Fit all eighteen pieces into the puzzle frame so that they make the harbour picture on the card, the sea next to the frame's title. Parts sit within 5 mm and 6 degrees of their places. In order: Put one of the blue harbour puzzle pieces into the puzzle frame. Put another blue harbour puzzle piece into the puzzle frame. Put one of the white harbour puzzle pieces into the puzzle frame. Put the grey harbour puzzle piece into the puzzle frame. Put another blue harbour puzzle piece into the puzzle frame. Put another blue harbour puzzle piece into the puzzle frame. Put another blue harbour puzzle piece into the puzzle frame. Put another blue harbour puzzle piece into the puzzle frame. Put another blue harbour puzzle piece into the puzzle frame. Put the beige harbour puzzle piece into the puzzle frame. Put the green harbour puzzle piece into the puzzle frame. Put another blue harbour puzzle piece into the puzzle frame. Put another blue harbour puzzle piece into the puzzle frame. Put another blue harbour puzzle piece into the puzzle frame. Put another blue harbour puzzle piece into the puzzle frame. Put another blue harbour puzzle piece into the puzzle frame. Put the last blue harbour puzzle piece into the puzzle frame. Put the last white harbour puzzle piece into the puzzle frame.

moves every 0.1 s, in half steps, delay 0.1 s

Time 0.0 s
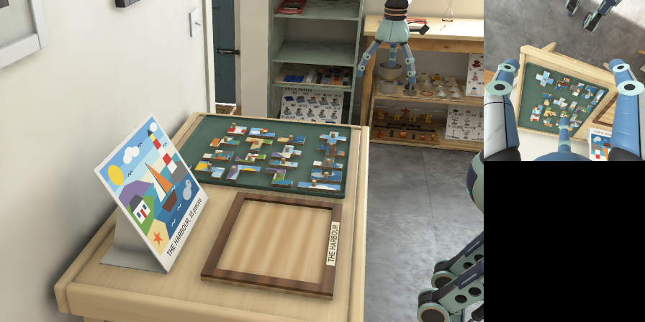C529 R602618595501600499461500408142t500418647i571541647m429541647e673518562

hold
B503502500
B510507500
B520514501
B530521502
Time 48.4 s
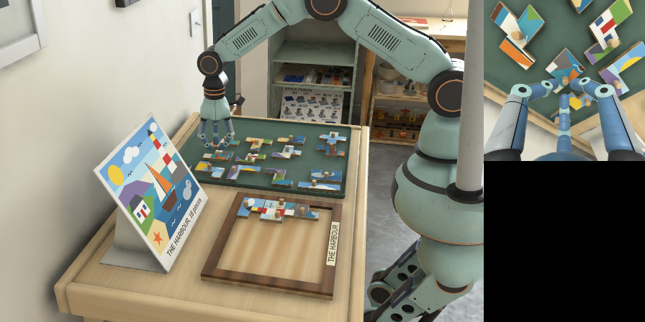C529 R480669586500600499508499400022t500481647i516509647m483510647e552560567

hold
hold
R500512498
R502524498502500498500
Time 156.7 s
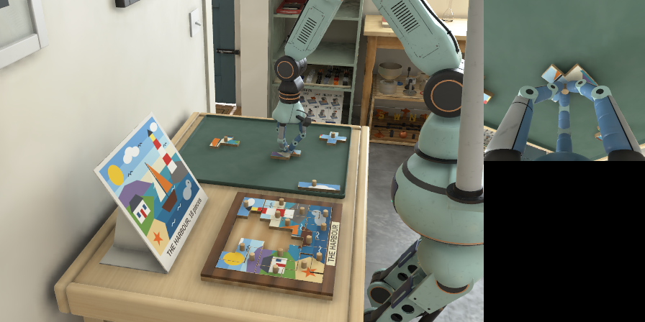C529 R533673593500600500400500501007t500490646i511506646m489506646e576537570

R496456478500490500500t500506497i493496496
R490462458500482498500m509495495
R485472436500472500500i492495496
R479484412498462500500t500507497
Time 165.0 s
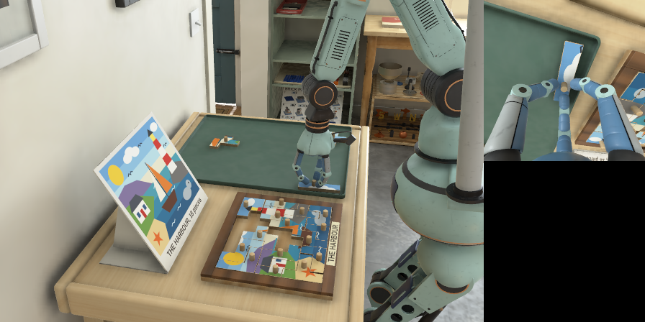C529 R547675543501600500452500412022t500481646i517510647m483510646e578531548

hold
Rt500504500i495497500m504498500
hold
Rt500504500
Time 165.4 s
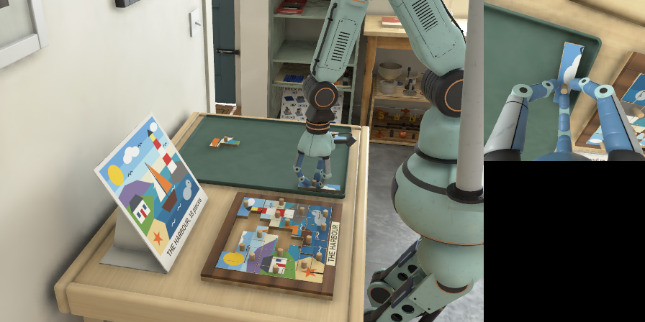C529 R547675543501600500452500412018t500483646i515509647m485509646e578531548

Rt500504500i495497499m504498500
Rt500504500i495497499m504498500
Rt500504500i495497500m504498500
Rt500501499i499499499m501499499
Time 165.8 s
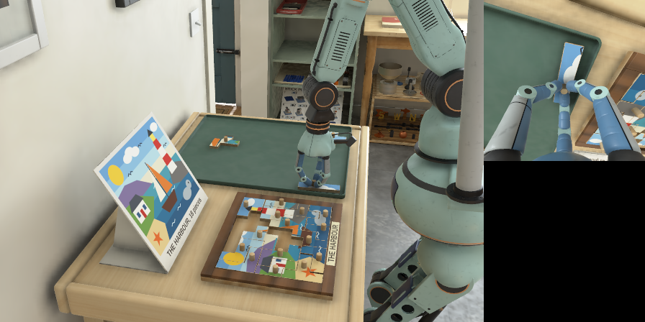C529 R547675543501600500452500412009t500488647i510506647m489507647e578531548

Rt500504498i495497497m505497497
Rt500507496i491494493m509494494
Rt500508496i489494493m511494494
Rt500508496
hold
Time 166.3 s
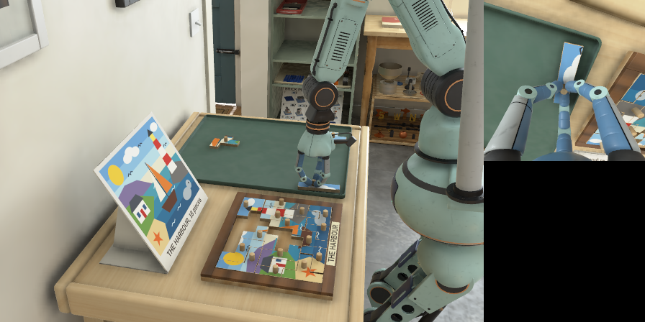C529 R547675543501600500452500412007t500488646i509505646m489506646e578531548

hold
R500486500
R498468498
R494458492500496500500
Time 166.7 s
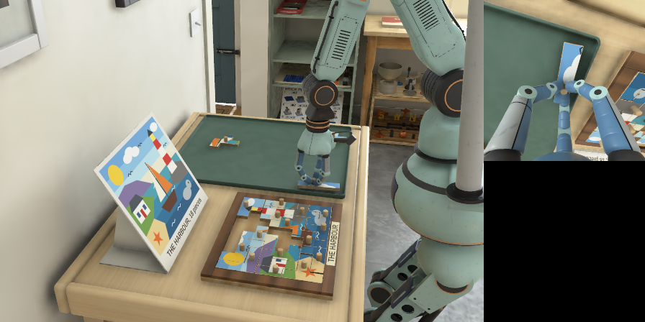C529 R547673543501600500452500412007t500488646i509505646m489506646e579531548

R488456484500488500500
R474462470500478500500
R457472454498468500500
R443484435498454500500
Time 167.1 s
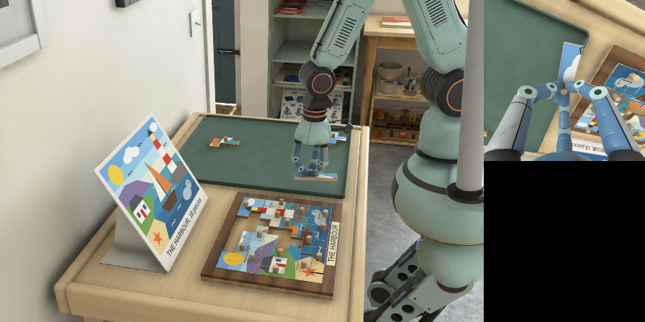C529 R543665538501600500463500407007t500488646i509505646m489506646e586527546

R431494421500444500500
R427500415500440500500
R425500415498440500500
R425500417498440500500
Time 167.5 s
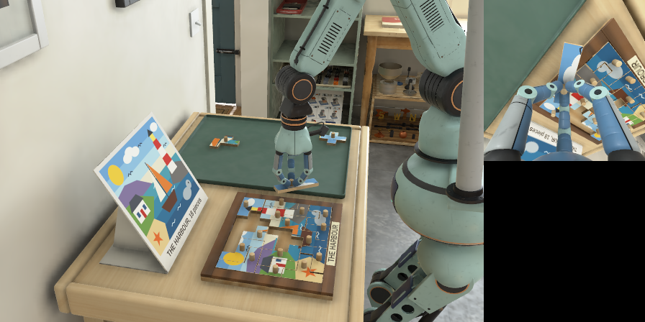C529 R526663519502600500510500400007t500488646i509505646m489506646e577532537

R427500417500440502500
R425500415500440502500
R427500415498442500500
R427500415498440500500
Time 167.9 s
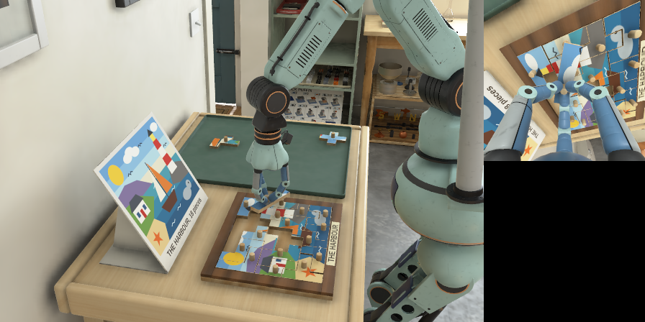C529 R512663503502600501548500412007t500488646i509505646m489506646e569539530

R429500419500442502500
R439504433500452502500
R451506447498462502500
R468512464498474502500
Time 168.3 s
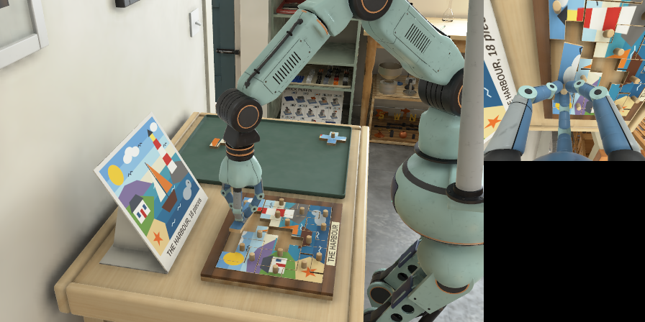C529 R496664485502600501580499440007t500488646i509505646m489506646e559552519

R480518478500484502500
R492522490
R498524498
R500522500498500500500
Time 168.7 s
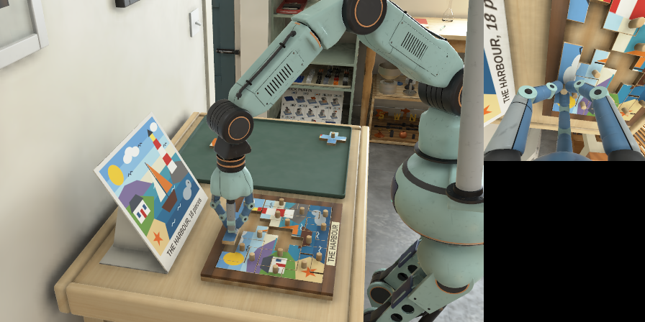C529 R494668482501600501584500446007t500488646i509505646m489506646e557556517

R500518500
hold
R500502502
hold
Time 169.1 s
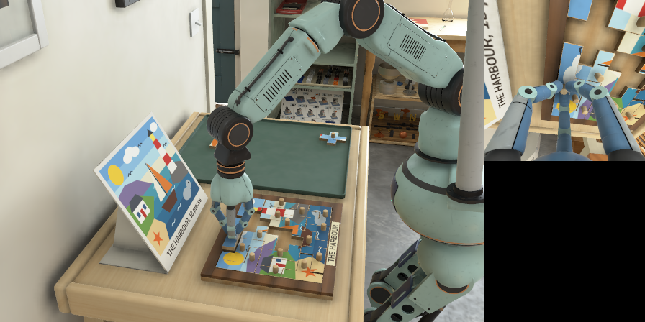C529 R494671482501600500584499446007t500488646i509505646m489506646e555558516

hold
R500502500500500502500
R500502500498500502500i491495495m509494495
R500504500
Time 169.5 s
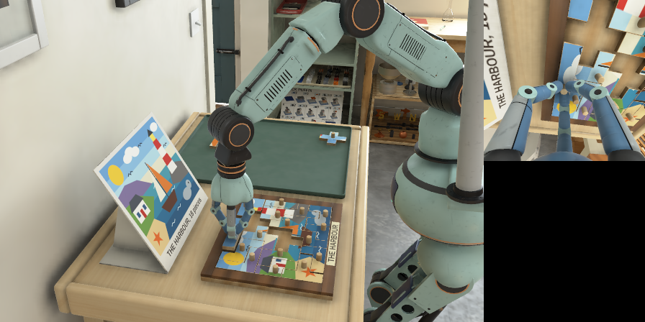C529 R493671482500600500584500446007t500488646i509505646m489506646e556557516

R500508502
R500512500
R500512500
R500510498
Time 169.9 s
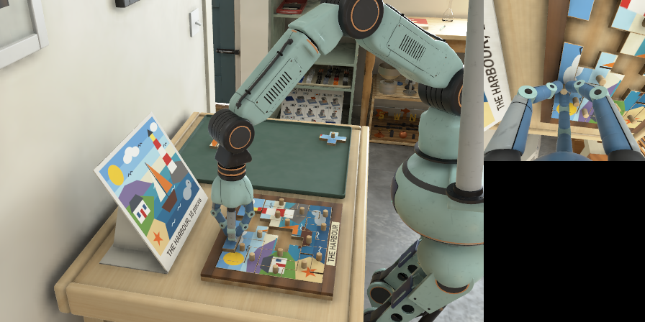C529 R494673482500600500584499446007t500488646i509505646m489506646e555558516

R498508498
hold
hold
hold
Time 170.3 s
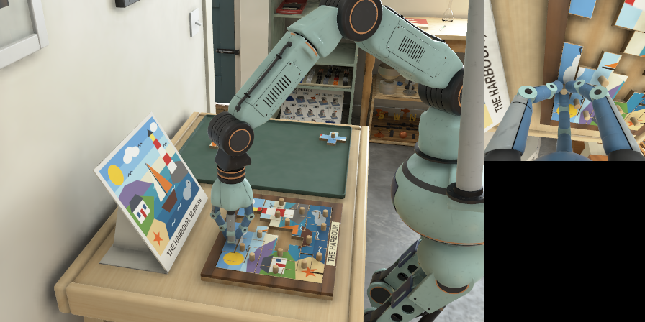C529 R493674482500600500584499446007t500488646i509505646m489506646e555559516

Rt500504498i495498498m505497498
Rt500501500i499500500m501500500
Rt500498500i502501500m498501500
Rt500496500i504502500m496502500
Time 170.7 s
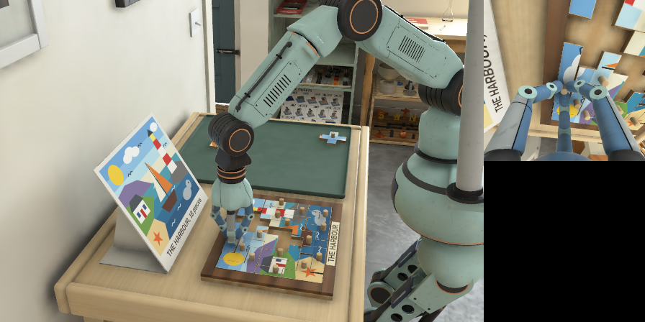C529 R493674482500600500584499446009t500488646i510506647m489507647e555559516

Rt500494500i506503500m495503500
hold
Rm498501500
hold
